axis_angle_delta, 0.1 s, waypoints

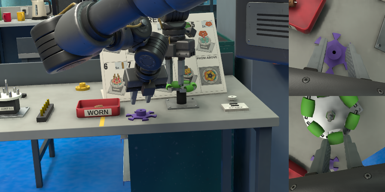R 586 -56 939, 0 0 -100, -89 -45 0, 24. L 593 68 904, 62 -23 -75, -34 -94 0, 33. Base. Camera -414 754 1236, 79 -55 -26, -58 -81 -4

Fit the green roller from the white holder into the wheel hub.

right position: 0.0 0.0 -0.8; rotation: -0.72 -0.33 0.61 0.8; gripper: 1.9
left position: 0.0 0.0 0.0
base: 0.0 0.0 0.1
